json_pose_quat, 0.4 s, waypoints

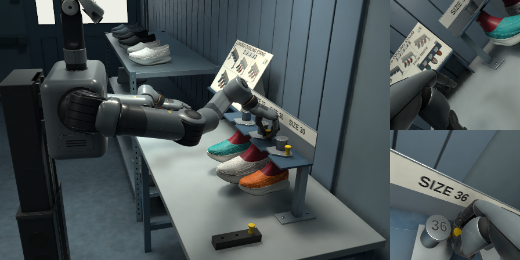R 716 90 252, 14 6 -99, 94 -32 11, 4, tips 18 36 123, 24 56 124, 6 57 125, -13 51 121. L 444 532 146, 33 20 -92, -94 0 -34, 96, tips 17 12 122, 29 -105 124, 6 -107 125, -18 -107 121. Base. Camera 189 -1221 834, 17 91 -38, 98 -18 2
{"right": {"position": [0.716, 0.090, 0.252], "rotation": [0.017, 0.810, 0.581, 0.073], "gripper": 0.004, "thumb": [0.018, 0.036, 0.123], "index": [0.024, 0.056, 0.124], "middle": [0.006, 0.057, 0.125], "ring": [-0.013, 0.051, 0.121]}, "left": {"position": [0.444, 0.532, 0.146], "rotation": [0.191, -0.707, 0.679, -0.050], "gripper": 0.096, "thumb": [0.017, 0.012, 0.122], "index": [0.029, -0.105, 0.124], "middle": [0.006, -0.107, 0.125], "ring": [-0.018, -0.107, 0.121]}, "base": [0.000, 0.000, 0.000]}

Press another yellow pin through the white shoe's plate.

{"right": {"position": [0.718, 0.090, 0.253], "rotation": [0.014, 0.811, 0.581, 0.070], "gripper": 0.000, "thumb": [0.020, 0.054, 0.117], "index": [0.023, 0.047, 0.121], "middle": [0.006, 0.048, 0.121]}, "left": {"position": [0.446, 0.533, 0.146], "rotation": [0.191, -0.704, 0.683, -0.051], "index": [0.029, -0.106, 0.124]}}
